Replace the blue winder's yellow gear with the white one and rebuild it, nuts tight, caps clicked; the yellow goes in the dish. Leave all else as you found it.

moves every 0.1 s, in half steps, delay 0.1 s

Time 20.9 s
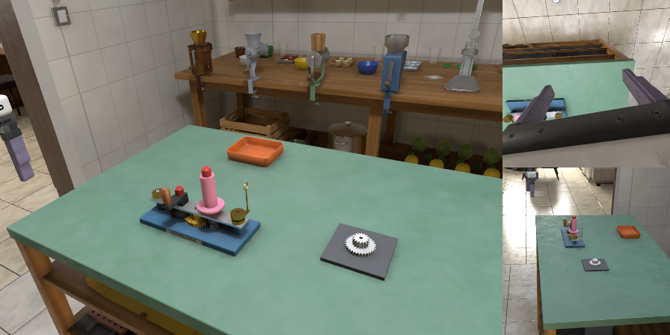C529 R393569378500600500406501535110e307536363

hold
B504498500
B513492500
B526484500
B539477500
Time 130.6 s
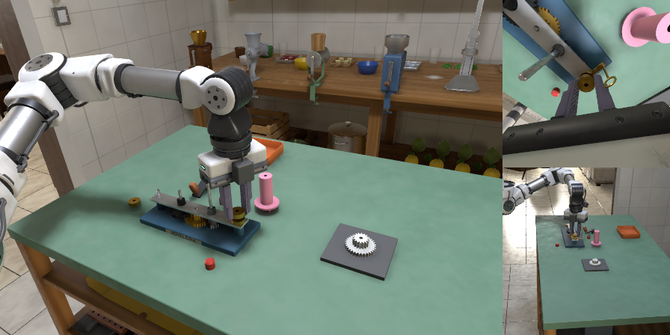C529 R489600384500600500586500550026e404541418

hold
hold
R501500502500508500500
R501500502500548500500
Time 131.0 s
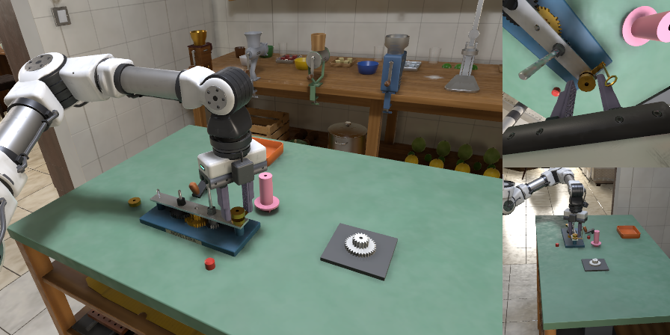C529 R489600384500600500587500550035e404542418

R500500500500590500500
R500500500498612501500
R500500500498616501500e508544512
R500500500500616500500
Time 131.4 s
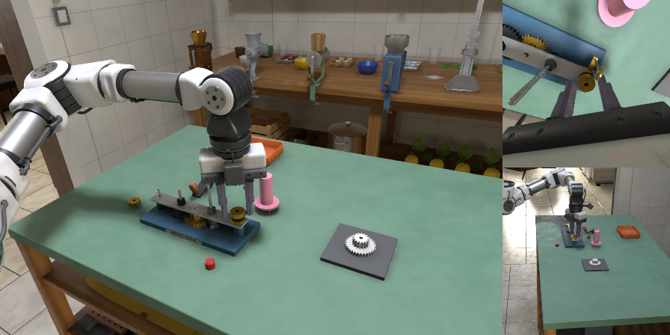C529 R489600384500600500599500488035e405549420

R500500500500616500500
R500500500500618500500
R502500499500618500500e505514502
R500500500501616502500e503504501
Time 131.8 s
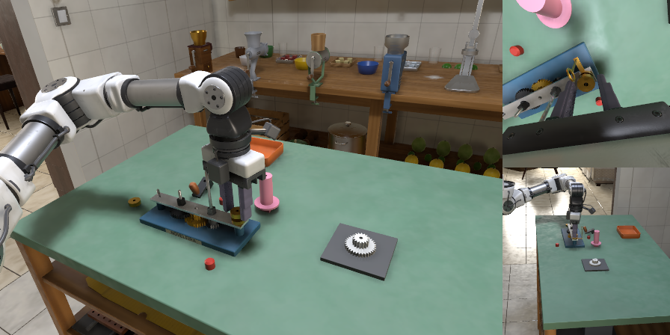C529 R489600384500600500556500417035e407555421

R500500500501608502500
R500500500500570500500
hold
hold
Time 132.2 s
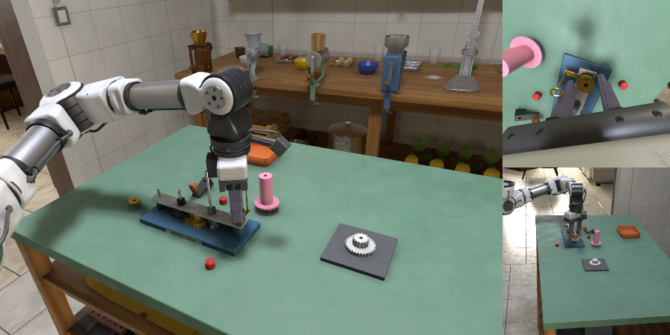C529 R489600384500600500496500400035e407557422

hold
R500500500500500500465
hold
hold
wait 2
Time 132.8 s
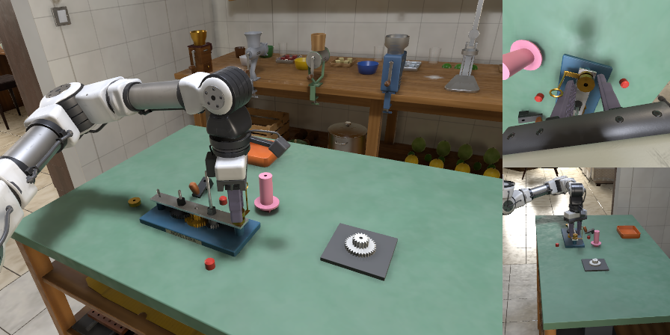C529 R489600384500600500496500400027e407556422

hold
hold
hold
R500500500500474500500
R500500500500430500500
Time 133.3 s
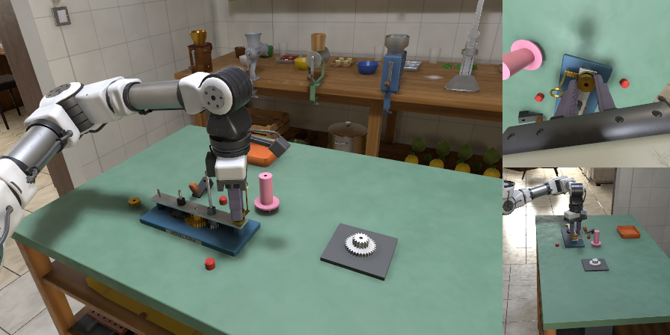C529 R489600384500600500503500400027e407556421

R500500500500396500500
R499500498500384500500
R499500498499384498500
R499500498499384498500
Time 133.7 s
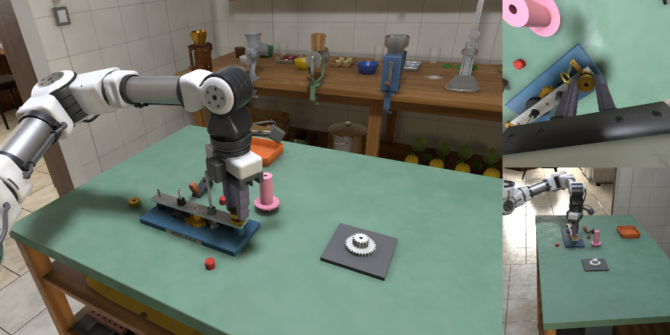C529 R489600384500600500574500432027e405548420

R499500498500384500500
R499500498500384500500e497478492
R499500498500384500500e499496498
R499498498500382500500e499488496
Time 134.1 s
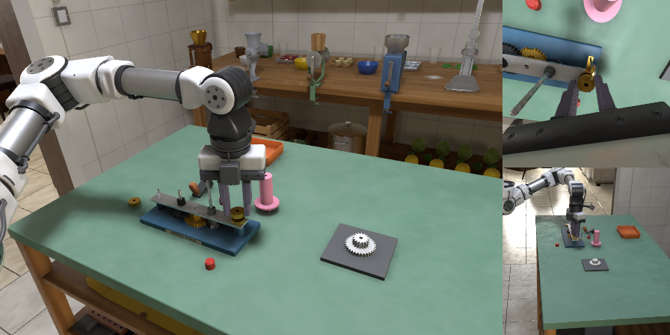C529 R489600384500600500599500510027e404543418

R499496498500408500500
R500496500502454499500
hold
hold
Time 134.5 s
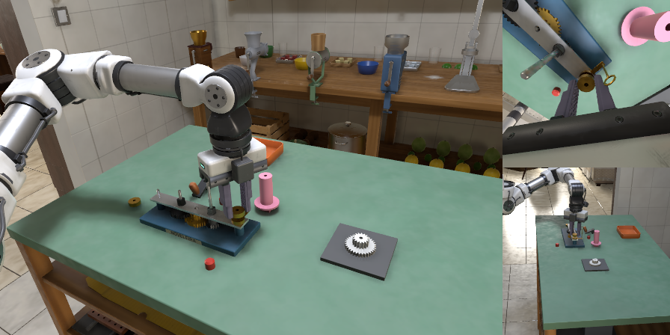C529 R489599384500600501587500550027e404540417

R500472500
R499444498
R501430491500506500500
R504440480498514501500
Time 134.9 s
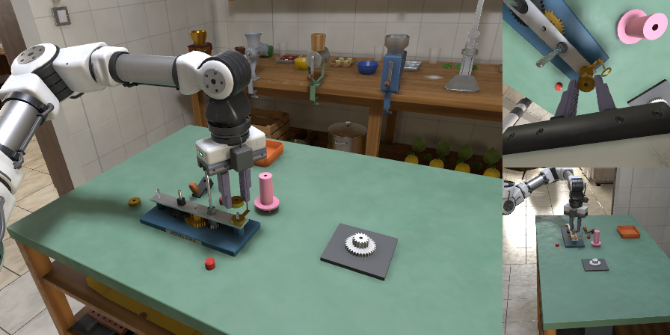C529 R489590383500600501587500549027e404536415

R509492459498528501500
R513548439500540500500e541530509
R516580429500548500500
R516582429500548500500
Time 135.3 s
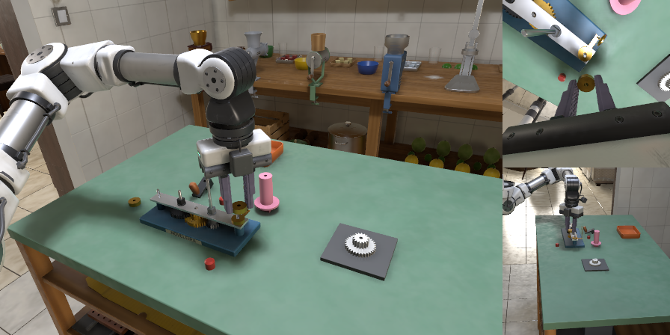C529 R491596372500600500597500524027e412540416

R513580439500542500500
R510574450499534498500
R505558471499520498500
R501538489
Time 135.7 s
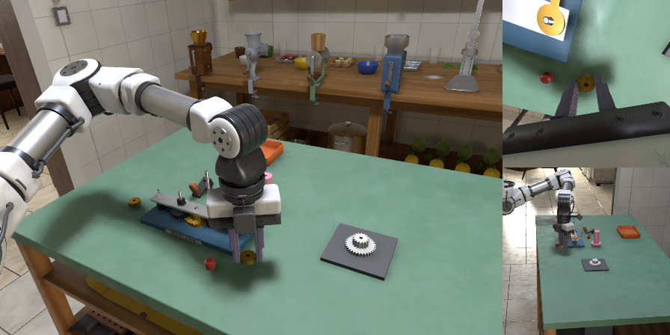C529 R493611362500600500600500499027e421546417

R500518500
R500506500
hold
hold
R500502500500500500512
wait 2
